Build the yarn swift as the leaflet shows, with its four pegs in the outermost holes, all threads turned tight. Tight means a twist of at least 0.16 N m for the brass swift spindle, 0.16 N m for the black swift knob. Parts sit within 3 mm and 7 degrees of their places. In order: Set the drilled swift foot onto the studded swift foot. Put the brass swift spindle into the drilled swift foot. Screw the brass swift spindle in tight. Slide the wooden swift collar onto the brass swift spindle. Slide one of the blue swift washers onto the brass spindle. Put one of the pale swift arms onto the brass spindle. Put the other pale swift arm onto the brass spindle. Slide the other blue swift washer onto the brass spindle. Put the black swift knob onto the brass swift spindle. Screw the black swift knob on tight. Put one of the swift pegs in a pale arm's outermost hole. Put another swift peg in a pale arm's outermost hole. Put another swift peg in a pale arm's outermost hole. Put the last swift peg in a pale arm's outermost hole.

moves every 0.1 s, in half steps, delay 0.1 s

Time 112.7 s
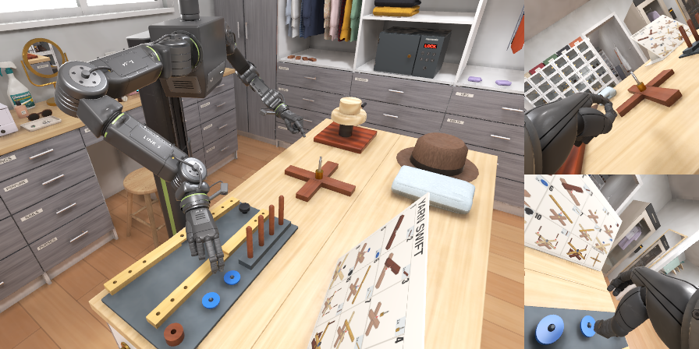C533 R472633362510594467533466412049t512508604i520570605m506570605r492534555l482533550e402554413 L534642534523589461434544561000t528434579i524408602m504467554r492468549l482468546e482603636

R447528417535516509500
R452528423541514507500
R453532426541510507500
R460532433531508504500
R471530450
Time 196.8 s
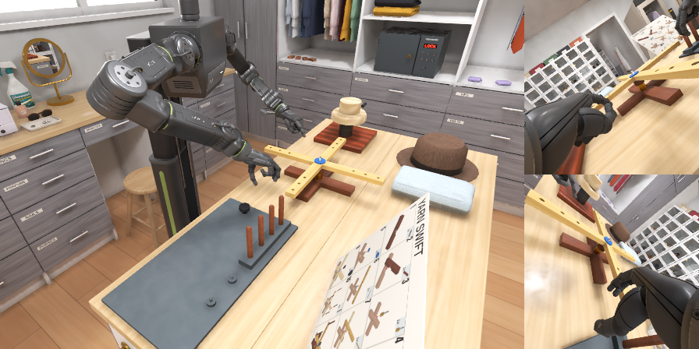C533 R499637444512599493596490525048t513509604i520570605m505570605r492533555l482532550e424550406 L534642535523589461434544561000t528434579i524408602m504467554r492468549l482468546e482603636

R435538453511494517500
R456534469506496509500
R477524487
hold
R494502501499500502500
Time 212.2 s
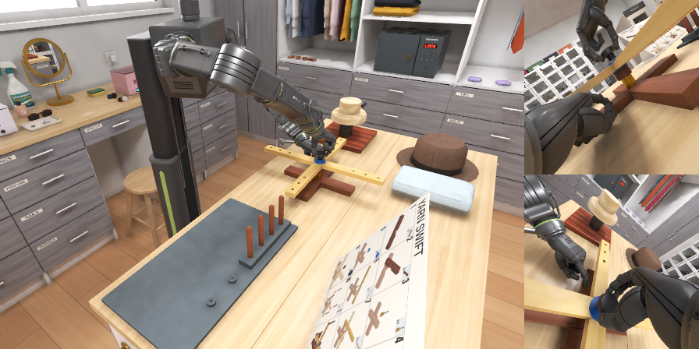C533 R549632478499600500584501554030t512519604i520562605m505561605r492533553l483533548e485547422 L552662505521586454443549566000t528434579i524408602m504467554r492468549l482468546e497614605

R502498501498590499500r500500498l500500498
R502498501499612497500
R503498502499622497500t503513497r500500498l500500498e536546536
R503498502499626497500e560522558 Li497514504
R503498502498626499500e578484578
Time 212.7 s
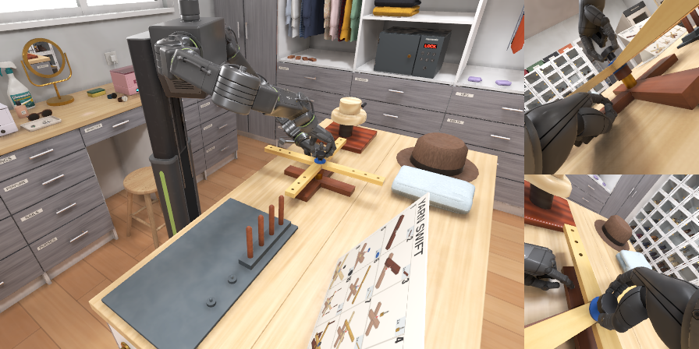C533 R549632478499600500600501493030t512519604i520561605m506561605r492533550l482533546e485559423 L552662506521586454443549566000t528434579i524408602m504467554r492468549l482468546e497614605

R502498504498624499500t503514497r500501499l500501499e592446601
R503498502497624501500e596410627 Le503498499
R504496501497626501500e586402643
R503496499494626501500e569422643
R503496499496620499500m499494499r499501499l500501499e548446627
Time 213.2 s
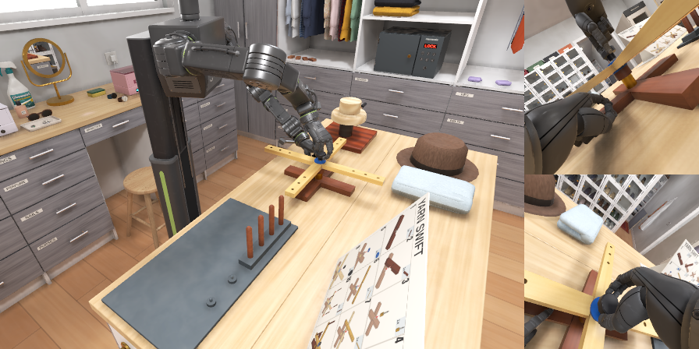C533 R550632479500600501554501416030t511519604i520560605m506561605r492534548l482534544e503548444 L552662506521586454443549566000t528434579i524408602m504467554r492468549l482468546e497614605

R503496499497610501500e532466607
R503496499500582500500e520482575
R502496501500546500500
Rt505514497r500501499
hold
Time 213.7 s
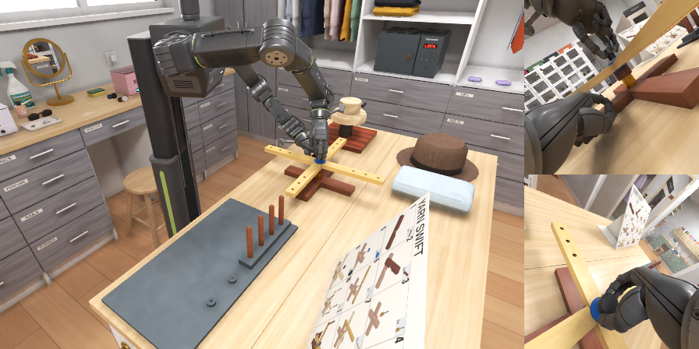C533 R550632479500600500486500401030t511519604i520561605m505561605r491535548l482535543e510540464 L552662506521586454443549566000t528434579i525408602m504467554r492468549l482468546e497614605

hold
R500498500500484500500t503509498i500496499m500496499 Li497514503
R501498498500462500500t500502500i500499500m500499500
R501498498500430500500t499499500i500501500m500501500
R499500497502402501500t499499500i500501500m500502500e483478453
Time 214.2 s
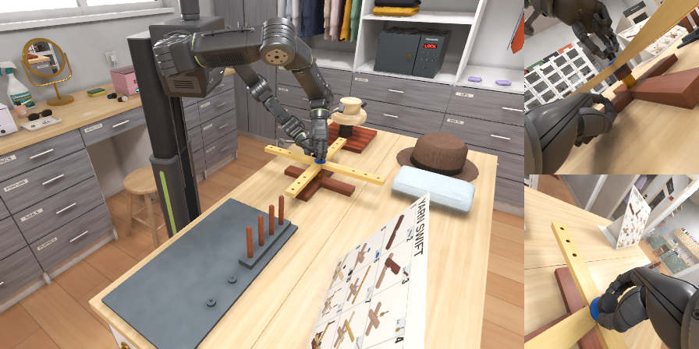C533 R550632479500600500492500400030t513518605i520561605m504561605r491536547l482535543e510539464 L552662506521586454443549566000t528434579i524408602m504467554r492468549l482468546e497614605

R498500499502384501500t499498500i500502500m500502500e475488429
R496500499502378501500t499498500i500503500m500503500e467500409 Li496514504
R494500501500376500500t499495500i500504500m500504500r500499502l500500501e453522385
R494500501500374500500t500495500r500497503l501498502e439546371
R497500501501374498500t501497500m501502500r500499505l500498504e423564363
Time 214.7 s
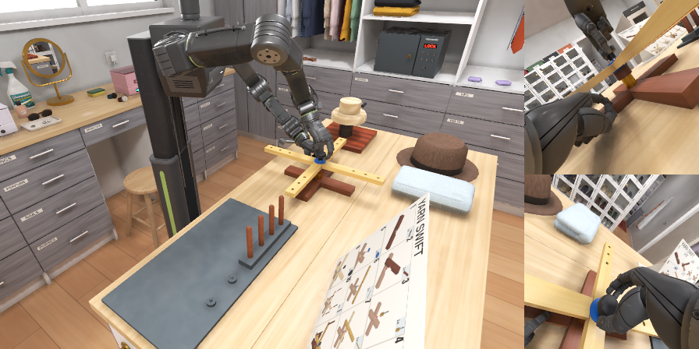C533 R550632479499600500567501426038t512514605i520564605m504565606r491536547l482535543e504537449 L552662506521587454443549566000t528434579i524408602m504467554r492468549l482468546e497614605

R498498499501374498500l500499503e411572372
R498498496501376498500t501501500r500500502l500500502e413564395
R499498494501376498500r500500502l501500501e430536428
R499498497501384498500l501500501e450512453
R501498498502396497500r500500502l500500501e475494479 Le502496494
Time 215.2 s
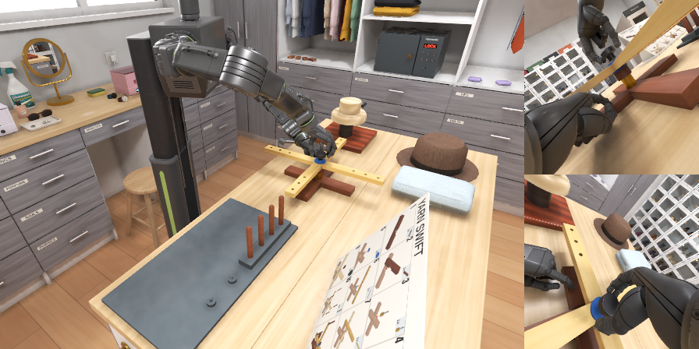C533 R549632479498600499600502509042t512512605i520566605m505567606r492534552l482533547e488549425 L551662506521587455443549566000t528434579i523408602m504467554r492468549l482468546e497614605

R503498499502430497500r500500502l500500501 Li498514504
Rl500500501e498496499
Rr500500502l500500501
Rl500500501
Rl500500501
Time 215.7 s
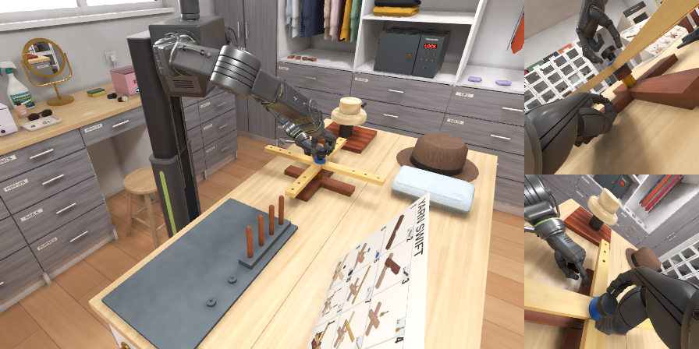C533 R549632478500600499584501555042t513512605i520566605m505567606r492534554l482533548e485548422 L552662506521586454443549566000t528434579i524408602m504467554r492468549l482468546e496614604

Rt500503500i500497500m500497500l501500501
Rt500505500i500495500m500495500
Ri500495500m500495500
R499498502t500505500i500495500m500494500
Rt500505500i500495500m500494500
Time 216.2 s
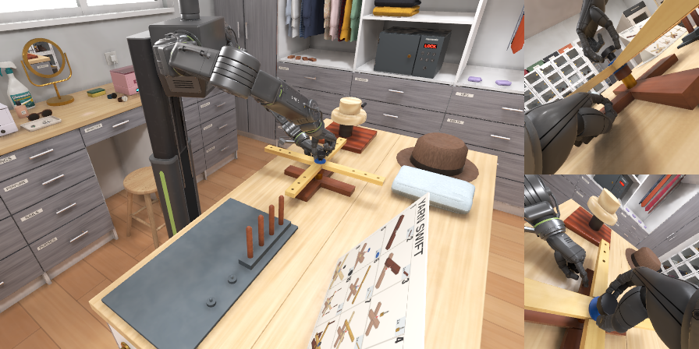C533 R550632478500600499584500555033t513516605i520562605m505562606r492534556l482533550e485548422 L552662506521586454443549566000t528434579i524408602m504467554r492468549l482468546e496614604

Rt500501500i500499500m500499500
Rt500506498i500497499m500498498r500500499
Rt501511498i499495499m500495498r500500497l500500498
R499500502500502500500t501514497i499493499m500493498
R499500502500516500500
R499500502500536500500t501514497i499492498m500492498r500500498l501500498
R499500502500568500500r500500498
